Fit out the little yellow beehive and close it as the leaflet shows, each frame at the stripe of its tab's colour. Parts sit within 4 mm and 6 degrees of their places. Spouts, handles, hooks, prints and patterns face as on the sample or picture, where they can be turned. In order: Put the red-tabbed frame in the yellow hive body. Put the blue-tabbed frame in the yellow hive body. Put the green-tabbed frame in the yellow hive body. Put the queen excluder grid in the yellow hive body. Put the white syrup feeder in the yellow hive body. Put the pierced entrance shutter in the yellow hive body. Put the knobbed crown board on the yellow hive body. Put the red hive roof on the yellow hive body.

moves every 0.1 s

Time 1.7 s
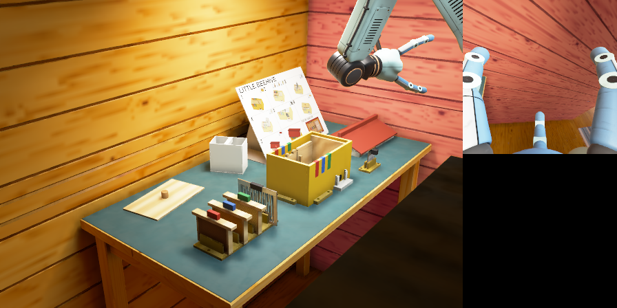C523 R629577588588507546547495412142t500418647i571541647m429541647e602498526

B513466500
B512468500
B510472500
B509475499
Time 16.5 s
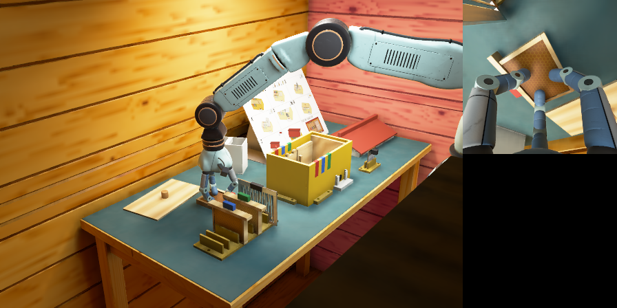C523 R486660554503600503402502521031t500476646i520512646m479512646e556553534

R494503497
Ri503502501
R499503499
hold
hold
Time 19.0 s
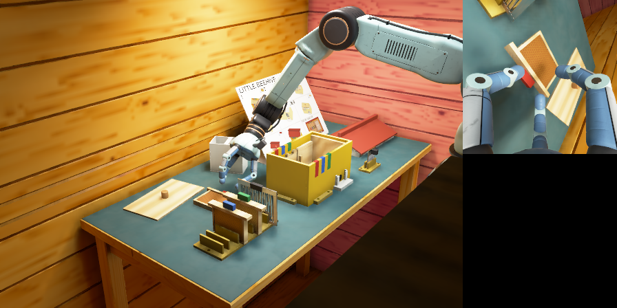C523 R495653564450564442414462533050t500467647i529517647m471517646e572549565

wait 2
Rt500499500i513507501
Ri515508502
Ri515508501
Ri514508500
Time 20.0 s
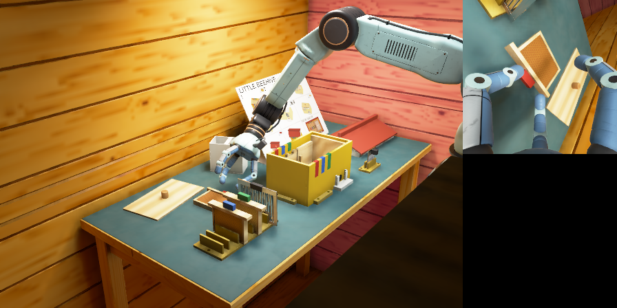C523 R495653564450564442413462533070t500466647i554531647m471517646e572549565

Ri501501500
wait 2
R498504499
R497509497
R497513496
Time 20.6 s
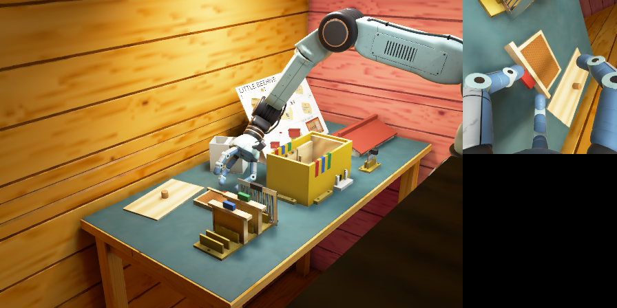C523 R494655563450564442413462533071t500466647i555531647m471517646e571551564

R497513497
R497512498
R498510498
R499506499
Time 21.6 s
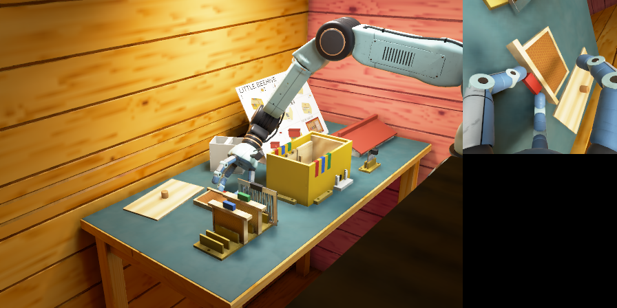C523 R493660562450564442413462533064t500472647i555531647m475514646e569556564

Rm504498500
Rt500505500m506497500
Rt500507499m508496500
Rt500508498m509494499
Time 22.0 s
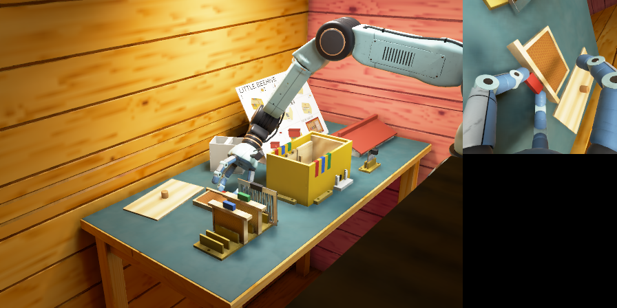C523 R493660562450564442413462533061t500475648i555531647m477515648e569556564

Rt500508497m510491497
Rt500507496m508489495
Rm504488496
hold
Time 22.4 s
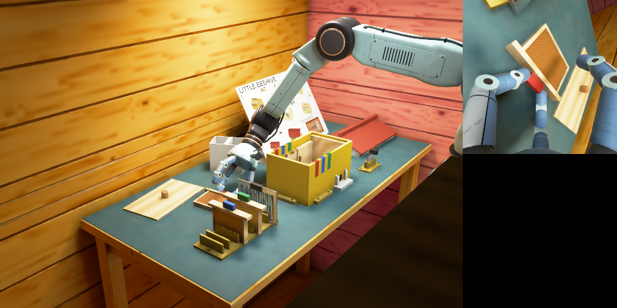C523 R493660562450564442413462533060t500475646i555531647m479515648e569556564

hold
R500497499503500498500
R499493499505500496500
R499490499507500494500
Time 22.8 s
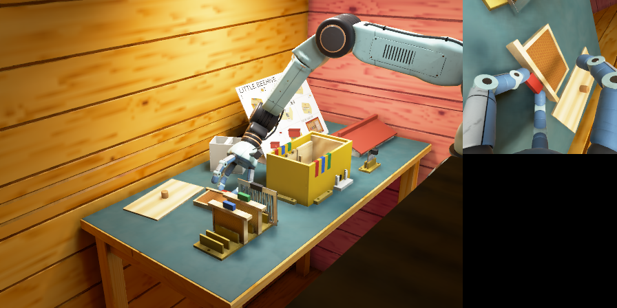C523 R493659562452567444412463531060t500475646i555531647m477514648e569552563

R499491499508500493500
R499490499509500493500
R499490498509500492500
R499490498509500492500
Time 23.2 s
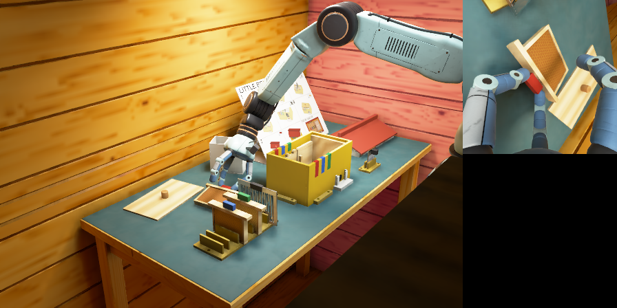C523 R493655562460579453409469527061t500475646i555531647m477513648e569544558

R499491498509500492500
R499491498509500492500
R499492499509500492500
R498491499509500492500
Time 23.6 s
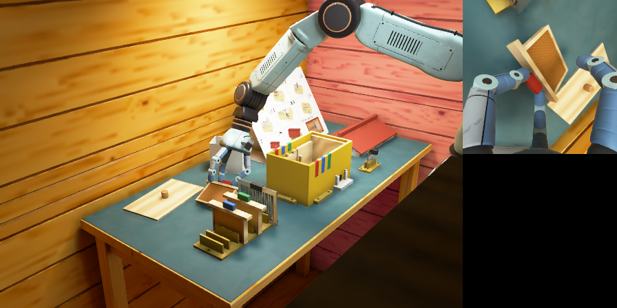C523 R492652561470588465406477523061t500475646i555531647m477513648e568539552

R499492499509500492500
R499492499509500492500
R500493499509500492500
R500494499509500492500
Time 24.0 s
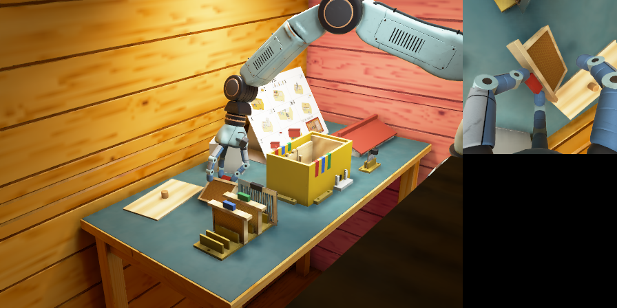C523 R493649561481595477403485521061t500475646i555531647m477513648e566536547

R499493500509500493500
R499493499509500493500
R500493499509500492500
R499494500509500492500
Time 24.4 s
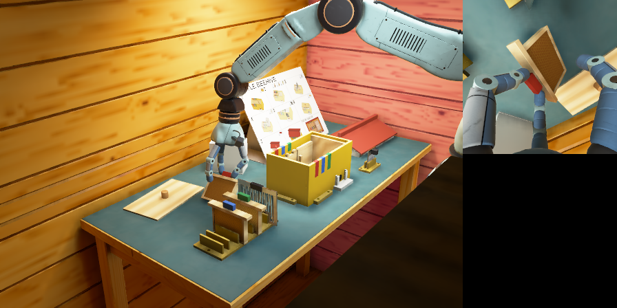C523 R493646562492599490402494520061t500475646i555531647m476513648e564535542

R500495501510500492500
R500496500509500493500
R501496500509500493500
R501497500509500492500
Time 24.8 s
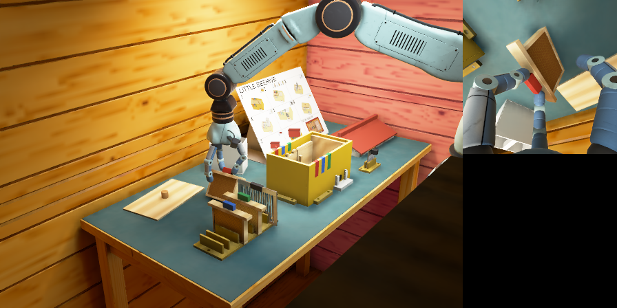C523 R493644562503600504402502519061t500475646i555531647m476513648e562537537

R500496501509500492500
R500496500509500492500
R501497500509500492500
R501498500509500492500
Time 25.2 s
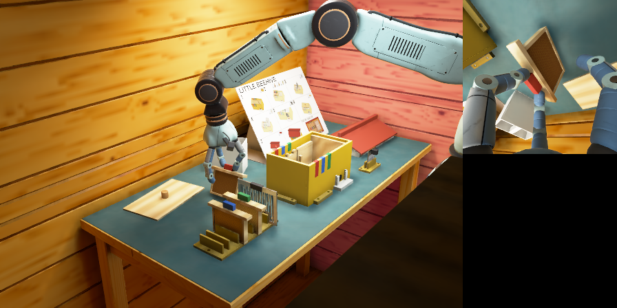C523 R494642563515597517403511520061t500475646i555531647m476513648e559542533

R501498501509500493500
R501499501510500492500
R501500501509500492500
R501500502509500492500
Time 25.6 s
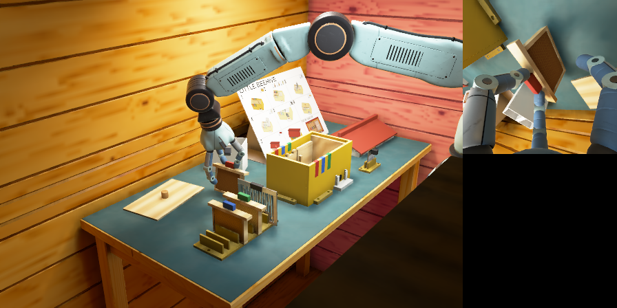C523 R495642564526592530405520522061t500475646i555531647m476513648e556549529

R502500502509500493500
R502500501509500493500
R502499501509500492500
R501494501509500493500
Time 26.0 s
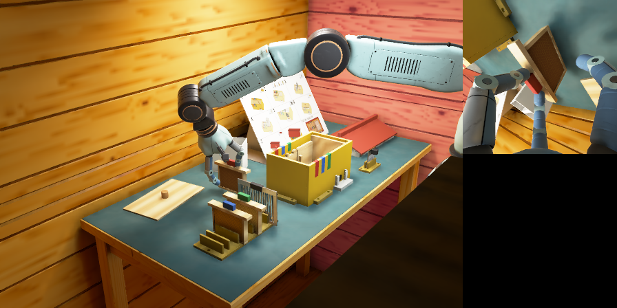C523 R496641565536584541407527525061t500475646i555531647m476513648e553558526

R501487502507500494500
R501482501504500497500
R501482500
R500487500
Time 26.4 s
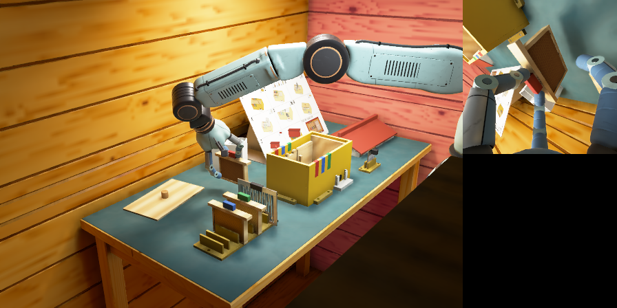C523 R496634566540579547409530527061t500475646i555531647m476513648e553559524

R500493500
hold
hold
hold
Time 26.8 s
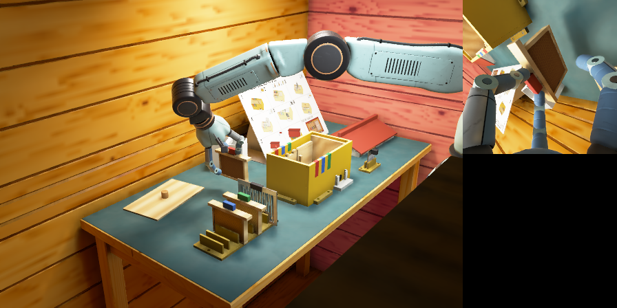C523 R496633566540579547409530527061t500475646i555531647m476513648e553558524

R501492500
R503483500
R512472499500499500500
R522466498
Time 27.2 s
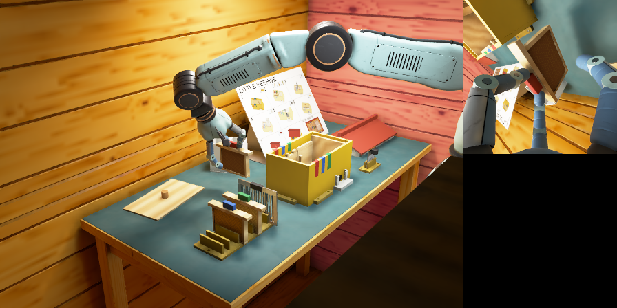C523 R498626566540579547409530527061t500475646i555531647m476513648e555549524

R532463497500499500500
R539468496500499500500
R543472496501499501500
R545476496501499501500
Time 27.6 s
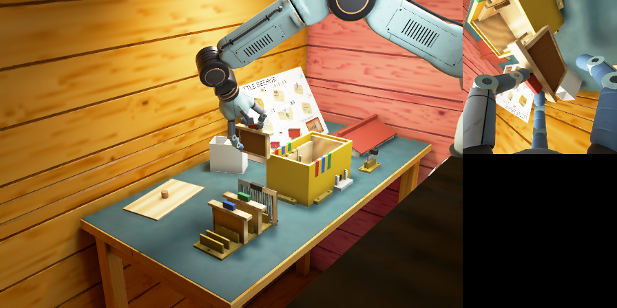C523 R514612564538579549408529525061t500475646i555531647m476513648e566522523

R546480496500499500500
R547484496500499500500
R544495497500499500500
R539506497
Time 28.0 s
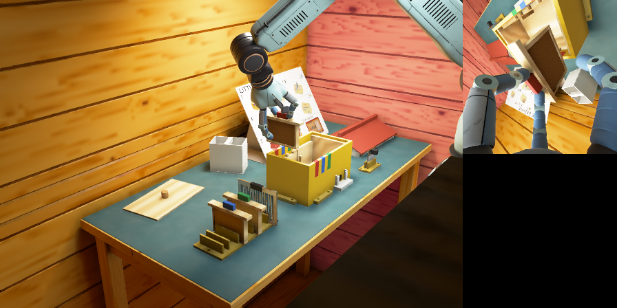C523 R534606562535579550407527523061t500475646i555531647m476513648e580505522

R525513498
R510515499500500500500
R502512500
R500506500
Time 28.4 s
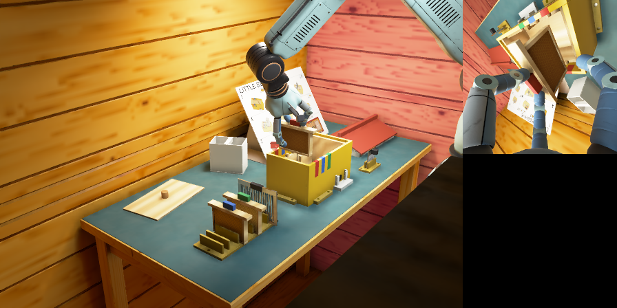C523 R541612562535579550407527523061t500475646i555531647m476513648e582504522

hold
hold
hold
R500508500
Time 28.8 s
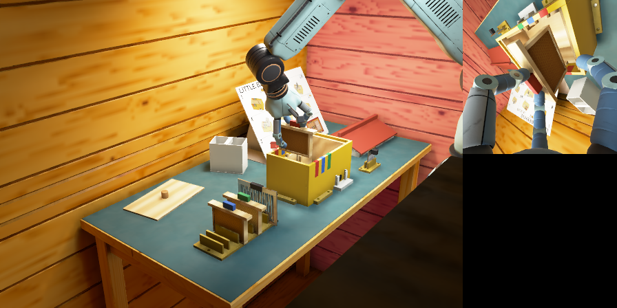C523 R541612562535579550407527523061t500475646i555531647m476513648e581504522

R501518500499500500500
R500530500
R500536500
R500532500
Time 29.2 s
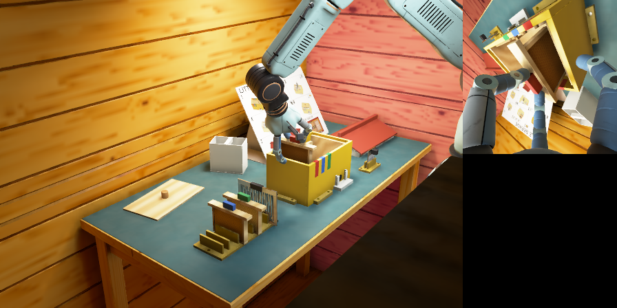C523 R541626562536579549407528523061t500475646i555531647m476513648e576510523

R500521499
R500511500
R500505500
hold
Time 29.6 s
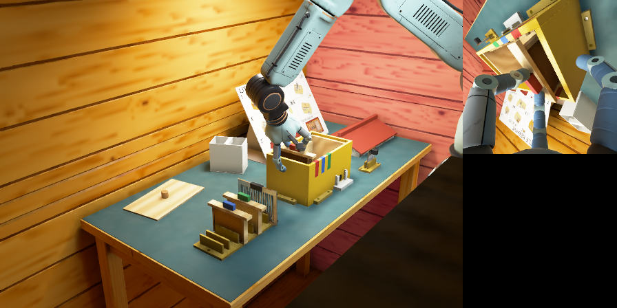C523 R541630562535579549407528523061t500475646i555531647m476513648e573513523

hold
hold
R501503500500499501500
R501508500
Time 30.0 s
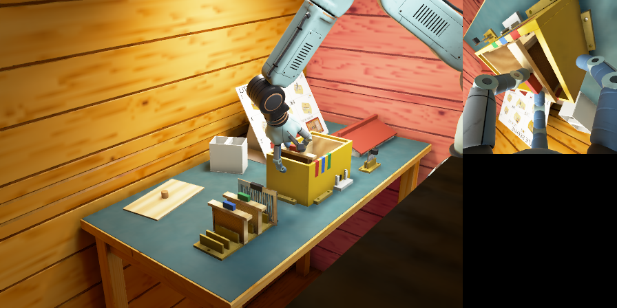C523 R541631562534580550406527522061t500475646i555531647m476513648e573513523

R500514500500500501500
R500518500
R500518500
R500516500
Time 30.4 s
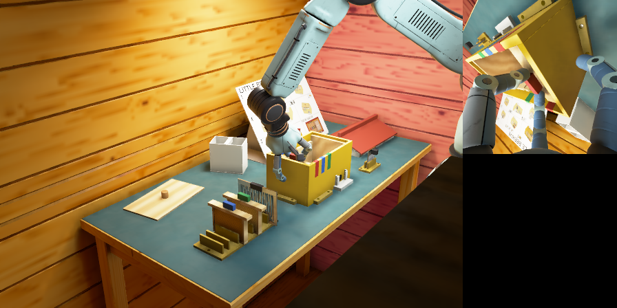C523 R541638562534580550406526522061t500475646i555531647m476513648e570517524

R500511500
R500506500
hold
hold
Rt500491500m494504500
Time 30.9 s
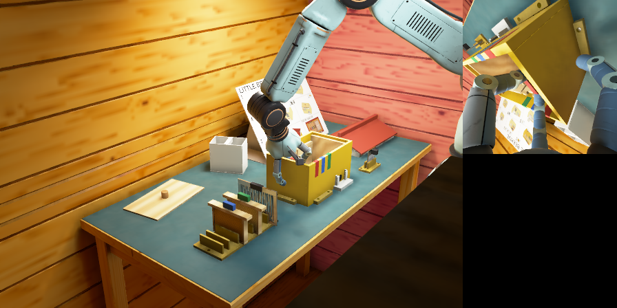C523 R541641562534580550406526522061t500475646i555531647m476513648e568520524

Rt500487500m491505500
Rt500488499
Rt500493500
Rt500500501m500501499
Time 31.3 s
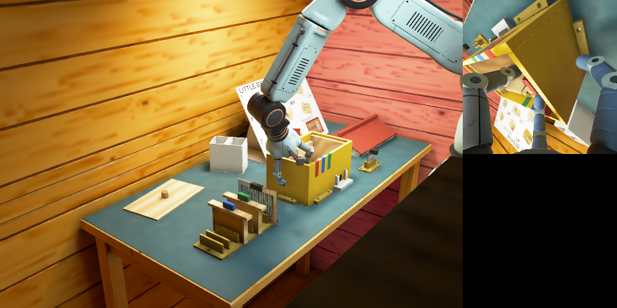C523 R541641562534580550406526522076t500462646i555531647m468518648e568520524

Rt500503501m502499499
Rm503499499
hold
Rt500501500
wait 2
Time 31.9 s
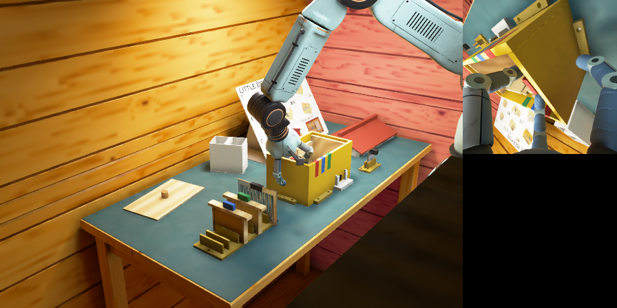C523 R541641562534580550406526522071t500466647i555531647m470517647e568520524

R499492498t500501500i490494500m501500499
R497483496
R491476489497500502500i490494500
R484476482494500504500i490494500
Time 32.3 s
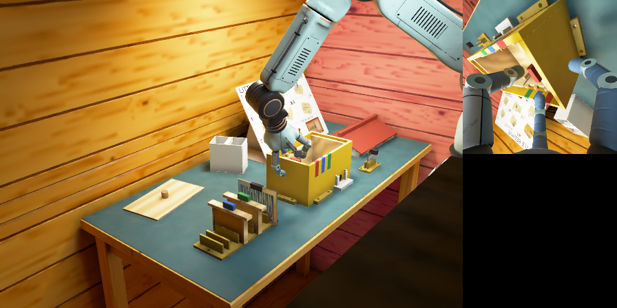C523 R538633558532582547405525521063t500467647i545526647m471517646e571516523

R480482477490500507500i490494500
R481492477487501510500i490494500
R481497478486501511500i489494500
R481499478485501511500t500502500i498499500m502498500
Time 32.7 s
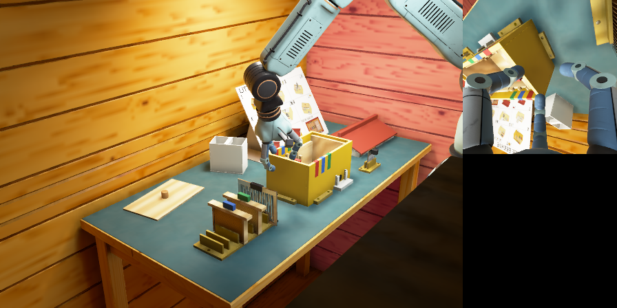C523 R529630548520593531403514518054t500467647i533519647m471517646e576510521

R481499478485501511500t500507498i495497498m508495498
R482499478485500511500t500501500i498499499m501499500
R482499478485500511500t500498500i496498500m498501500
R482499478485501512500t500496501
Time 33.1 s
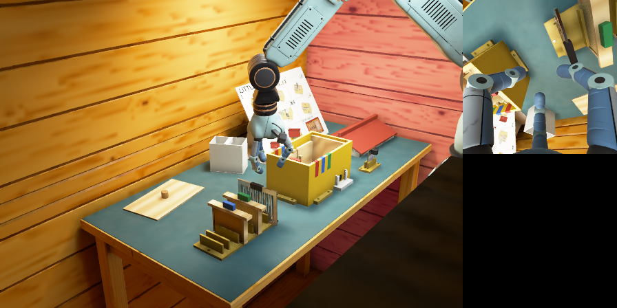C523 R520630537504599509402502517049t500468646i530517646m473515646e579507522

R482500478485501512500m497502501
R482501478485500511500
R481501477485500511500
R481500478485501511500
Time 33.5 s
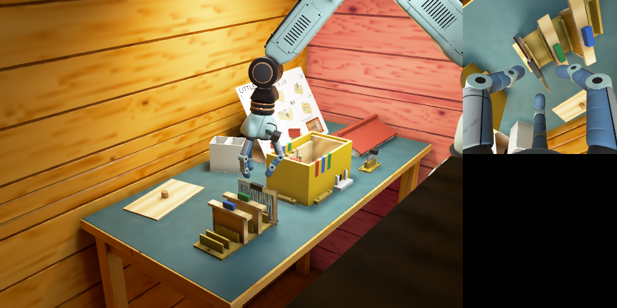C523 R512630527487598488402489519050t500467646i529517647m471517647e580506524

R482500478485501512500
R483501478485500512500
R482502478485500511500
R481502477484500511500
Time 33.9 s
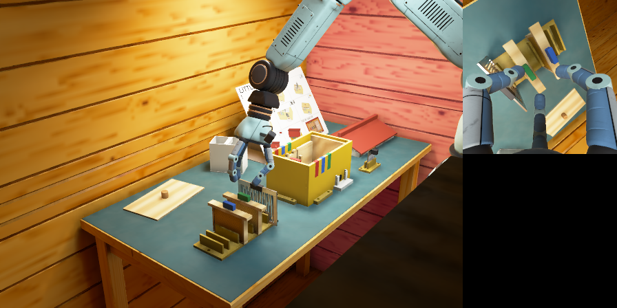C523 R503630517471590468405478524050t500467646i529517647m471517647e578508526

R480503475485500511500
R480505475487501511500
R484507480491500508500
R489509487495500504500
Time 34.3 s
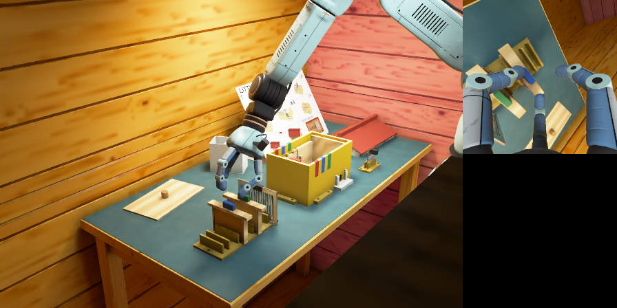C523 R495632508459580455409469528050t500467646i529517647m471517647e574513526

R495507493
R499505497
hold
hold
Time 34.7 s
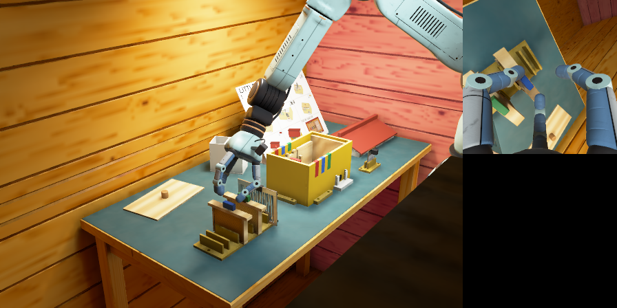C523 R494633506459579454409469529050t500467646i529517647m471517647e572515526

hold
R500507500
R500513499
R499516499
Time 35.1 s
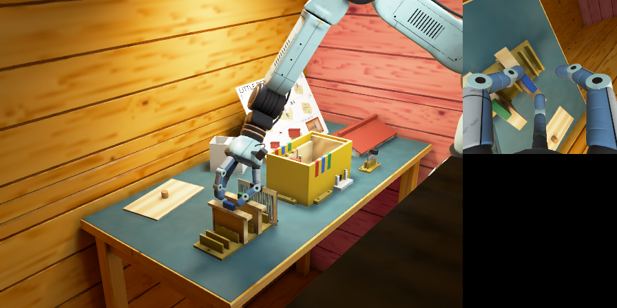C523 R494637506459579454409469529050t500467646i529517647m471517647e570517526

R499514500
R500509501
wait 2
Rt500498501
Rt500508501m508495500
